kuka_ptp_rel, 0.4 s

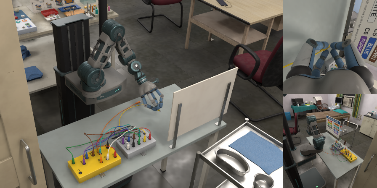R joints 35 -124 26 138 49 5 118, 455 178 82, 76 8 -65, 53 -66 54, 15, tips 0 -19 157, 16 0 156, 0 16 156, -18 0 156. Torso joints 580. Base. Camera 1520 -892 1289, -60 53 -60, 63 77 5

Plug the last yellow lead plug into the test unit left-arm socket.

PTP_REL {A1 2.90, A2 2.31, A3 -2.20, A4 -3.40, A5 4.01, A6 16.15, A7 6.38}
GRIP(0.0)
SET_thumb({thumb_x 0.0, thumb_y 2.4, thumb_z -1.1})
SET_index({index_x -4.7, index_y 0.0, index_z -2.2})
SET_middle({middle_x 0.0, middle_y -4.7, middle_z -2.2})
SET_ring({ring_x 3.7, ring_y 0.0, ring_z -1.9})
